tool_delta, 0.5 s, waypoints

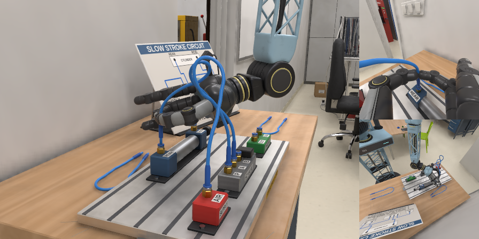R -45 180 720, -90 27 -34, -34 6 94, 0, tips 0 -13 158, 30 103 173, 0 7 159, -30 95 176. Base. Camera 319, 0 24 97, 100 0 0

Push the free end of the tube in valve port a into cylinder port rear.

R496500501500500500500t500514491i500505496m500478485r500500500 B500500500
